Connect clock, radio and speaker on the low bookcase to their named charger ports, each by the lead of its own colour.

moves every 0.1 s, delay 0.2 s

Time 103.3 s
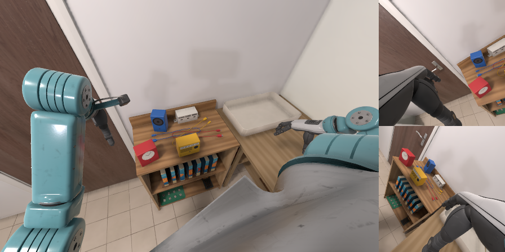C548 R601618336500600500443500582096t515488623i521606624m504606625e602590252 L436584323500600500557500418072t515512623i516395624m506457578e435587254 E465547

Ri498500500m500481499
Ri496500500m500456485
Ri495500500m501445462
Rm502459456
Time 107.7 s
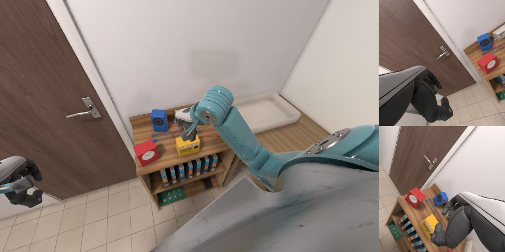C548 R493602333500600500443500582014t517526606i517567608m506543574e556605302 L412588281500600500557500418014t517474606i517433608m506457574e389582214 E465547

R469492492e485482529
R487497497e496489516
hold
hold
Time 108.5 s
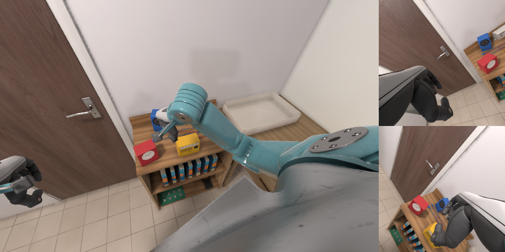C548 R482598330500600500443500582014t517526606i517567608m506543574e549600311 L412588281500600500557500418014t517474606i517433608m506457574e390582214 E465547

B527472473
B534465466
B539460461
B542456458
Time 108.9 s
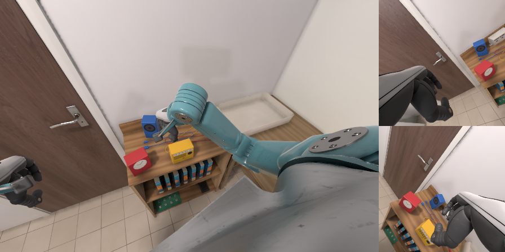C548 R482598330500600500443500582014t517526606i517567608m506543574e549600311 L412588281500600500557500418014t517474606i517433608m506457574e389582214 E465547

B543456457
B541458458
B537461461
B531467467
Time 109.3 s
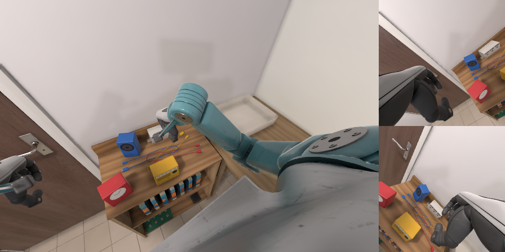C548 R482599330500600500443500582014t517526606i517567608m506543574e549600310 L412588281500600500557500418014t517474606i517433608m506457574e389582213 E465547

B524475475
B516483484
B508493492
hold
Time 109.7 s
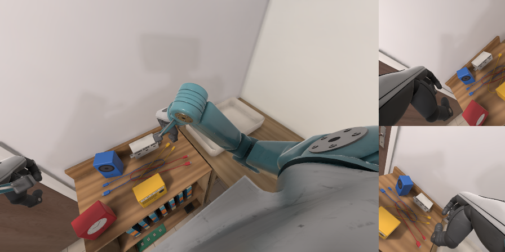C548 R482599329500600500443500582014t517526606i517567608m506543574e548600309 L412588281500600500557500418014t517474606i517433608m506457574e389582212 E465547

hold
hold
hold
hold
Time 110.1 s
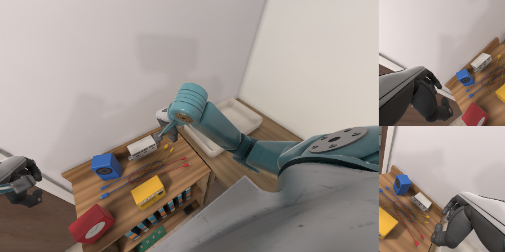C548 R482598330500600500443500582014t517526606i517567608m506543574e549600311 L412588281500600500557500418014t517474606i517433608m506457574e390582214 E465547

hold
hold
hold
hold
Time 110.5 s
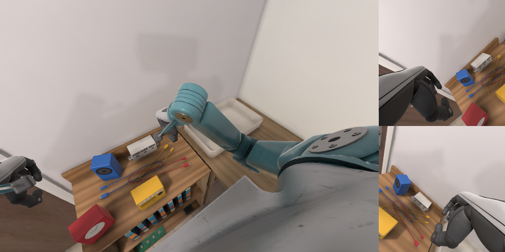C548 R482598330500600500443500582014t517526606i517567608m506543574e549600311 L412588281500600500557500418014t517474606i517433608m506457574e389582214 E465547

R500501500 L500501500
R500504500e500504501 L500504500e500504500
R500509500e500508502 L500509500e499508501
R500514500e500513503 L500514500e498513501
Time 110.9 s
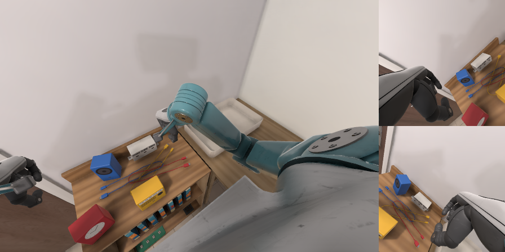C548 R482599330500600500443500582014t517526606i517567608m506543574e549600311 L412589281500600500557500418014t517474606i517433608m506457574e389582214 E465547

R500518500e501517503 L500518500e498517501
R500523500e503520503 L500523500e498520500
R500527500e505521503 L499527500e497522498
R500527501e505521504 L499527500e497522498
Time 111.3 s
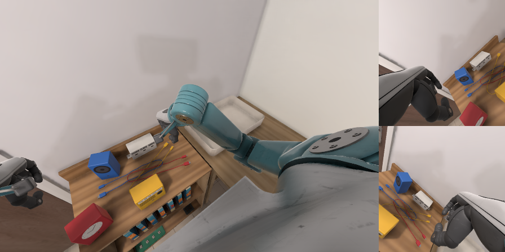C548 R482599329500600500443500582014t517526606i517567608m506543574e550600311 L413589280500600500557500418014t517474606i517433608m506457574e389582213 E465547

R500523501e503520505 L500524500e497521500
R500521500e501519505 L500521501e497519502
R500521500e501518505 L500521500e496519502
R500522500e502518506 L500521500e496519502
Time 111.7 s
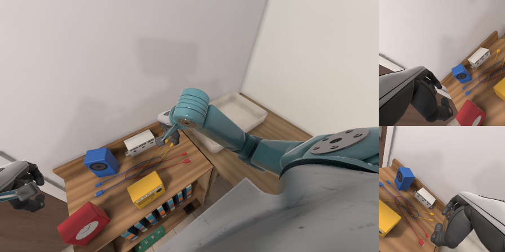C548 R483600328500600500443500582014t517526606i517567608m506543574e553599311 L414590279500600500557500418014t517474606i517433608m506457574e389581211 E465547

R500522500e502518506 L500522500e496519502
R500522500e502518506 L500522500e496519501
R500520500e501518507 L500521500e496518502
R500521500e501518507 L500521500e495518503
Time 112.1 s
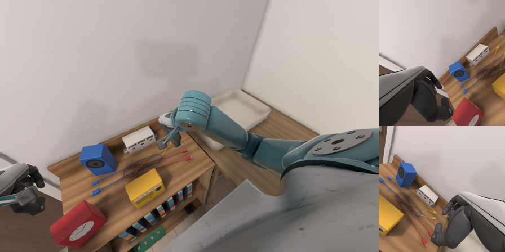C548 R484601326500600500443500582014t517526606i517567608m506543574e555598312 L415591277500600500557500418014t517474606i517433608m506457574e388581210 E465547

R500522500e501518508 L500521500e495518503
R500521500e501518508 L500521500e495518503
R500522500e501517508 L500522500e495518502
R500521500e501517508 L499521500e495518503
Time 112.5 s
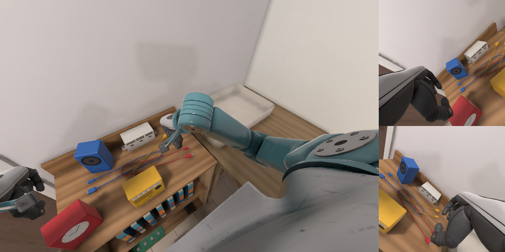C548 R486600324500600500443500582014t517526606i517567608m506543574e557596313 L416590275500600500557500418014t517474606i517433608m506457574e387579209 E465547

R500521500e501517509 L500521501e495518504
R499522500e500517509 L500523502499500499500e495519504
R499523501499500499500e500518508 L499526502498500499500e497522503
R499524502e499520505 L498526502498500499500e498523502
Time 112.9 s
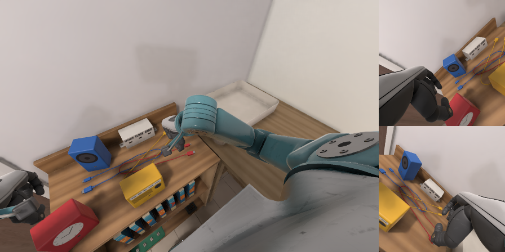C548 R487600322500600500443500582014t517526606i517567608m506543574e559594315 L418590273500600500557499418014t517474606i517433608m506457574e387577208 E465547

R499523502498500499500e498521504 L498524502e498523503
R499518501e495521505 L499519502499500499500e497521506
R499512501e495516504 L499513501e498516506
R500506501
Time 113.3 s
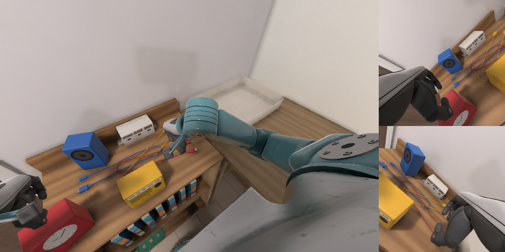C548 R489601320501600498443502582014t517526606i517567608m506543574e560594314 L419591271502600497557497418014t517474606i517433608m506457574e387578207 E465547

hold
hold
hold
hold
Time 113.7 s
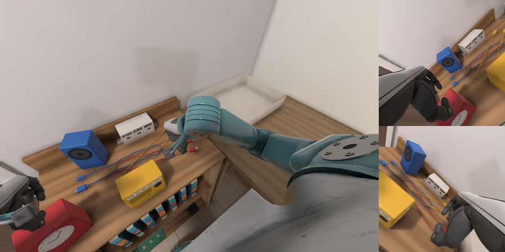C548 R489600319501600498443502582014t517526606i517567608m506543574e560594314 L419591271502600497557497418014t517474606i517433608m506457574e387578207 E465547

E501500
E514500
E541501
E575503
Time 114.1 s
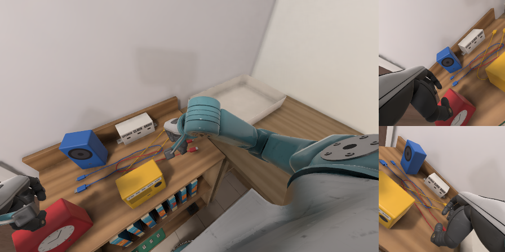C548 R490600319501600498444502583014t517526606i517567608m506543574e561594313 L420591272502600497556497417014t517474606i517433608m506457574e387578209 E466547

E603504
E616504
E611504
E587503
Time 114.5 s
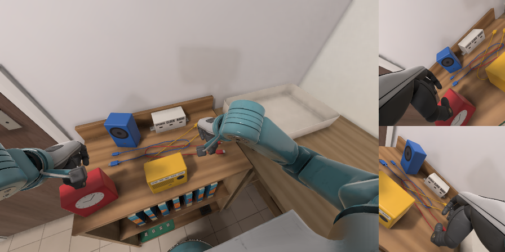C549 R525600316500600498479503598014t517526606i517567608m506543574e588594284 L442591299501600497521497402014t517474606i517433608m506457574e388578253 E488548

E553502
hold
hold
hold
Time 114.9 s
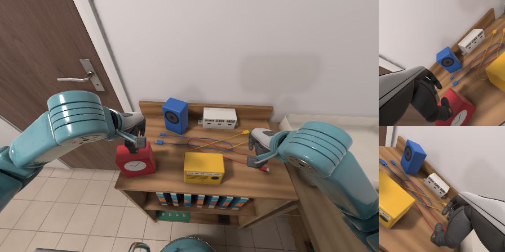C549 R550600305500600497509503600014t517526606i517567608m506543574e601593255 L465590313500600497491497400014t517474606i517433608m506457574e400578285 E505549

hold
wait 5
R504504503t500501500i500499500e508495499 L496501502500505499500t500499500i500501500e486492495
R509509506500501499500t500506498i501494498m500500498e516490496 L492502503500510498500t501495499i501505498m500500499e472484488
R515514509499503495500t500502499i500498499m500500499e514491495 L490502503500514498500t500498500i500502500m500500501e469484482
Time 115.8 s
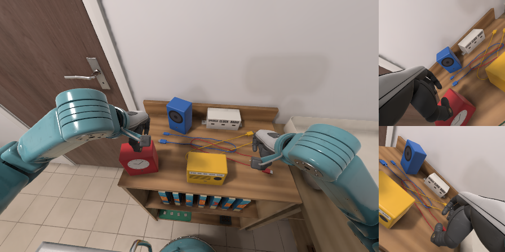C549 R551600305500600497510503599014t517526606i517567608m506543574e602593254 L465591314500600497487497401014t517474606i517433608m506457574e398576285 E506549

R520519512499505492500t500506498i501494498m500500498e509494495 L491502502500516497500t500497499i500503499m500499500
R527526517499507488500t500499501i500501501m500500501 L491503503499516497500t500492497i501507497m500500497
R533531521499508486500t500501500i500498500m500500501 L491504503499516497500t500501500i500501500m500499500e479494478
R535532522498508485500t500498501i499502501 L492504503500516496500t500502501i499498501m500500501e482495478
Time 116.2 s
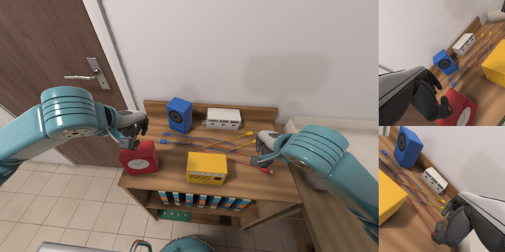C549 R558607309508600496516503599007t517531605i518563606m506543573e607590252 L462591315502600496468497405009t517470606i518436607m506456574e386571277 E506549

R534532521498508485500m500500501 L492505502499516496500i499496502
R528529517498507487500i500502501 L492506502499517497500t500501501
R520525513498506490500 L493506503499517497500
R510520507499504494500 L494507502499516497500
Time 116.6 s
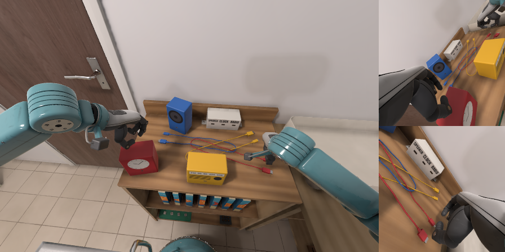C549 R574620318529595490528501596009t517530606i518564607m506543574e607589253 L459593316506600494446498416009t517471606i518436607m506456574e379568269 E506549

R503516502 L495507502499516498500
R500509500 L495508502499514498500
R500503500 L495509502499512498500
hold
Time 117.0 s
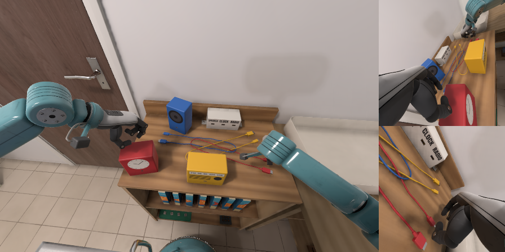C549 R578629321535593487533501594010t517530606i518565608m506543574e605591253 L456597317508599490426499433010t517470606i518436608m506456574e376566266 E506549

L499502500
hold
hold
hold
hold
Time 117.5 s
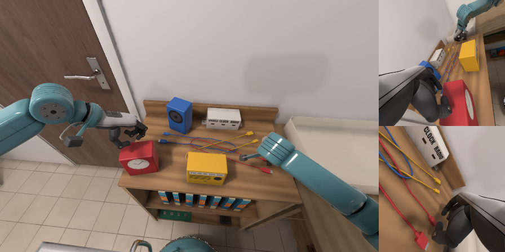C549 R578629321535593487533500595010t517530606i518565608m506543574e605591252 L455598317508599489422500437010t517470606i518436608m506456574e376566265 E506549

hold
R495505502
R491511504
R491514504
R494514502
R497512501
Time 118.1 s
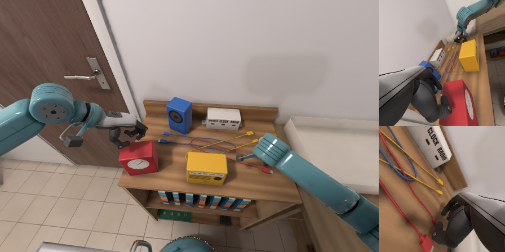C549 R575632322535593487533501595010t517530606i518565608m506543574e603593253 L455598317508599489422500437010t517470606i518436608m506456574e376566265 E506549

R500509500
R504505498
R508502497
R510501496t500499501
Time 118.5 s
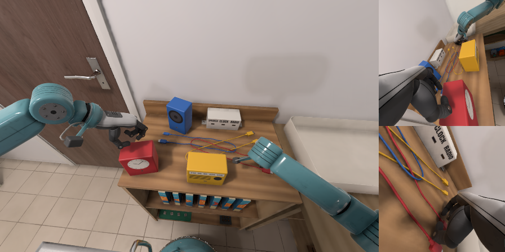C549 R575636322535593487533500595010t517530606i518565608m506543574e602594252 L455598317508599489422500437010t517470606i518436608m506456574e376566265 E506549

R510501496
R507502498
R503503499
hold
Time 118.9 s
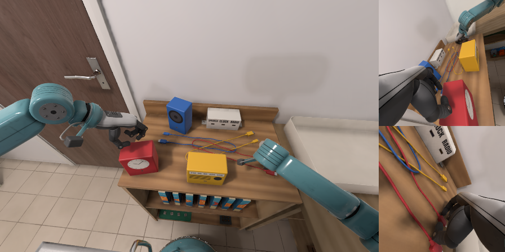C549 R579636321535593487533501595011t517529607i518565608m506543574e605593250 L455598317508599489422500437010t517470606i518436608m506456574e376566265 E506549

hold
Rt501503500i500497500
Rt500505499i500495500
hold
Ri500495500
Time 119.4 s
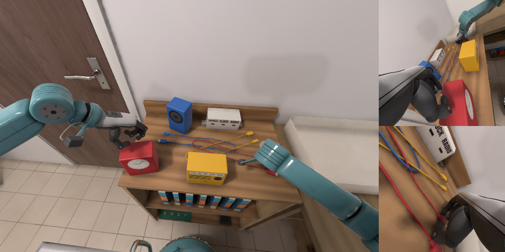C549 R579636320535593487533501594008t518530607i518563608m506543574e605593250 L455598317508599489422500437010t517470606i518436608m506456574e376566265 E506549

R500502500t500502500i500495500
Rt500502500
Rt500499500i500500501
Rt501506496i501493496m500500498
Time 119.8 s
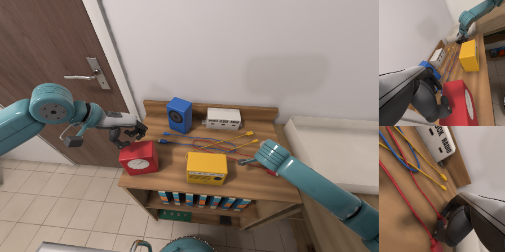C549 R579636321535593488533500594002t517534606i518558608m506543574e605593250 L455598317508599489422500437010t517470606i518436608m506456574e376566265 E506549

Rt502515491i503486491m500500497
Rt503520488i504481487m500500497
Rm500500497
Rt502521487i504480486m500500497
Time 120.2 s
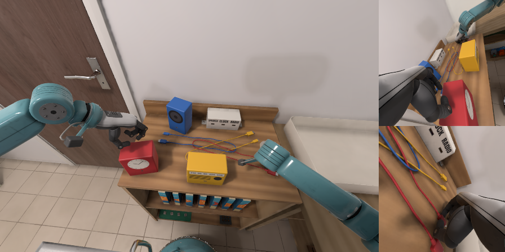C549 R579636321535593488533500594001t518535605i519558607m506543572e605593250 L455598317508599489422500437010t517470606i518436608m506456574e376566265 E506549

Rm500500497
Ri504479486m500500497
hold
Rm500500497
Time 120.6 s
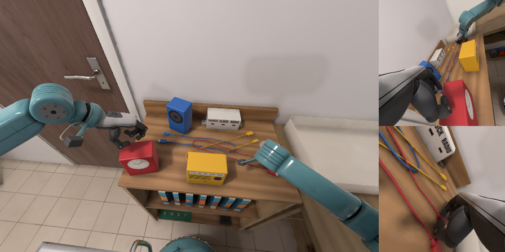C549 R579636321535593488533500594000t518535606i519558607m506543568e605593250 L455598317508599489422500437010t517470606i518436608m506456574e376566265 E506549

hold
Rt503521486m500500497
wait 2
Rm500501499
hold
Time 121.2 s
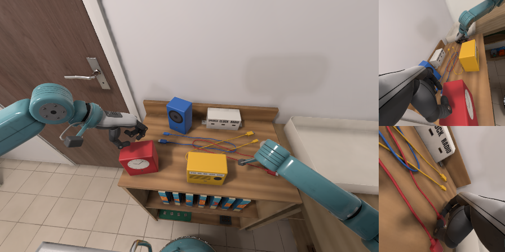C549 R579636321535593488533500595000t518535606i519557608m506543564e605593250 L455598317508599489422500437010t517470606i518436608m506456574e376566265 E506549

hold
R500496499 L500505500500501500500t500498500
R498488500e503495505 L500511500t501495498i501505498m500500499
R493476502500499499500t502520487i504481486m500501499 L501513499t500498500i500502500m500500501
R484471504500497499500t501516490i503484489 L500512500t500497499i500504499m500500499
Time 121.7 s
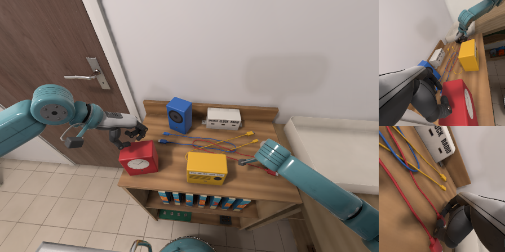C549 R579634320535593488532500595001t518535606i519557608m506544563e605592251 L455600317508599489422500438007t518469606i518437607m506456574e376567265 E506549

R469478507500495500500t501512493i502487492m500501498 L500507500t501490496i502509496m500500497
R457490509500494500500t501509495i502490494 L500503500t500501500i500501500m500500501
R452498510500493500500i501490493m501500500 Lt501496499i501505499m500500499
R451502511500492500500m500500501 Lt500505503i499496503m500500502
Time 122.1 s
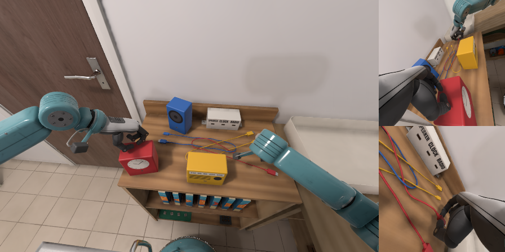C549 R564625324537593490525500597002t518535606i521557608m506546561e599593259 L455604317508599489422500438000t518464604i519442606m506457573e376568264 E506549

R451503510500491500500e469503520
R451502510500491500500e469501520
R450501509500491501500e467500517
R450501509500491501500e466500515
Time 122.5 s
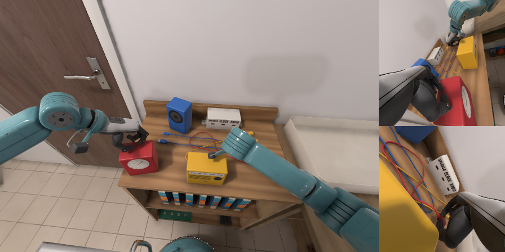C549 R543626328538592495512500599002t518534606i519557608m506546562e585594267 L455604317508599489422500438003t518467606i518440608m506456574e376568264 E506549

R450500508500491500500e466498514
R451501507500490500500 L500500500
R451501506500489501500
R450502504500489501500
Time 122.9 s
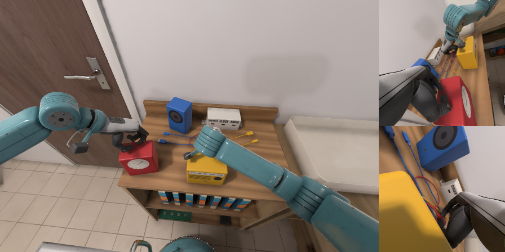C549 R521626332538592500498501600002t518534606i519557608m506546562e569594274 L455604317508599489422500438004t518467606i518440608m506456574e376568264 E506549

R450502500501487501500
R451501495501485501500e476491508
R456501486500484501500e487485513
R462501478500483501500t501511494i502489493e493491508
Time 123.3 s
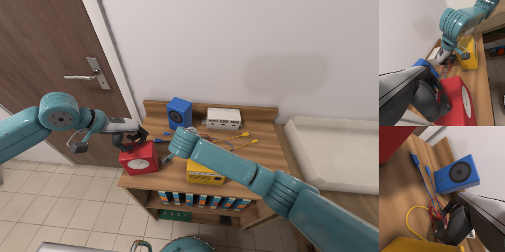C549 R503627332537593507481500598002t518534606i519557608m506546562e557592277 L455604317508599489422500438004t518467606i518440608m506456574e376568264 E506549

R473501469500482501500t502513493i503487491
R482500463500481501500i503487492
R490500462500481500500t501511494i502489493
R493500463499482500500t501513493i503487492
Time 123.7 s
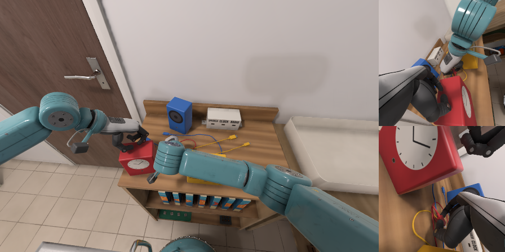C549 R489627318533593518453499588002t518534606i518557608m506546562e556591277 L455604317508599489422500438004t518467606i518440608m506456574e376568264 E506549

R496500465499482500500t501516492i503485490
R498500467499482500500t501512494i503488492e517502498
R497500472500482500500t500511494i502489493e515499500
R495500476500482500500t501513493i503487492e512498501
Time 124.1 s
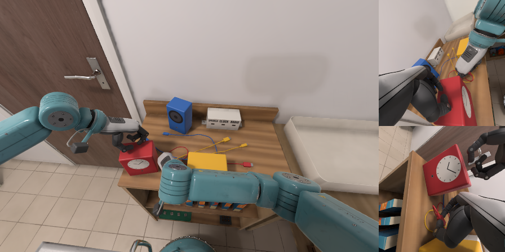C549 R487627303527593526431500572002t518534606i518557608m506546562e563593275 L455604317508599489422500438004t518467606i518440608m506456574e376568264 E506549

R491500480499482500500t500510495i502490494
R487499483499482500500
R485499486500482501500
R483499487500482501500
